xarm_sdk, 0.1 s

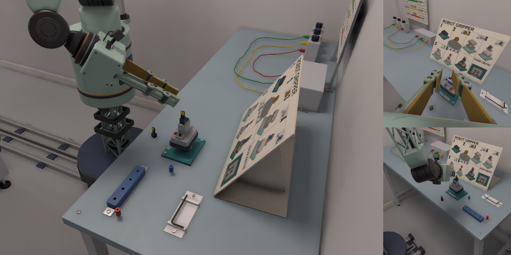R 585 -404 189, 70 43 -58, 52 -85 0, 34. Camera 928 -1038 629, -31 73 -61, 91 41 2
arm.set_servo_cartesian([584.9, -404.3, 189.4, 179.8, -54.9, 31.6])
arm.set_gripper_position(164)

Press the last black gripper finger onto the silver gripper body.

arm.set_servo_cartesian([580.1, -398.9, 187.9, 179.9, -55.3, 48.4])
